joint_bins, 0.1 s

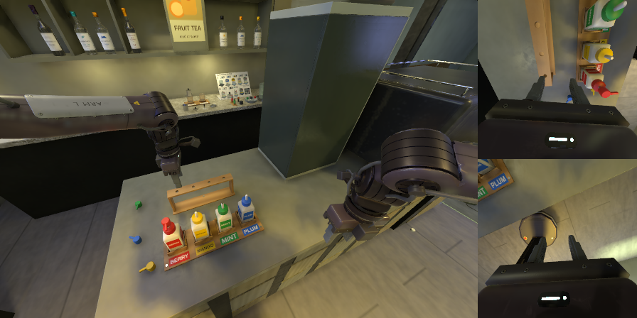R joints 142 67 -128 136 -84 20 -31, 341 -262 222, 0 0 -100, 9 -100 0, 44. L joints 126 29 -133 86 -68 32 -115, 556 223 218, 0 0 -100, -97 -24 0, 50. Torso joints 824. Base. Camera 142 -1 647, 78 0 -63, 0 -100 0

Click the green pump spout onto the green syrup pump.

128 128 128 128 128 128 128 103 128 135 125 121 125 128 133 115 128 128 128 128
